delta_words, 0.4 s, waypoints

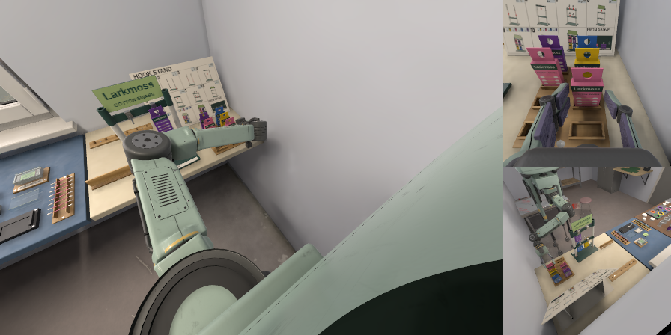R -93 520 677, -48 50 72, 83 0 55, 60. Base. Camera 591, 0 77 63, 100 0 0

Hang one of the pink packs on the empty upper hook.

R left 5 down 6 away 8 tipaway 0
